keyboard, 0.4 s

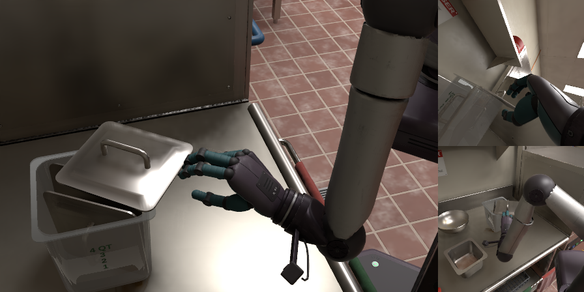R -38 599 570, -87 34 36, -32 -94 13, 35, tips 15 22 124, 24 71 125, 7 72 125, -10 40 66, -21 39 59. Camera 784, 0 68 74, 100 0 0

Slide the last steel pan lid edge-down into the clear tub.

> a18 w8 x11 thumb 0 6 0 index 0 -4 0 middle 0 -6 0
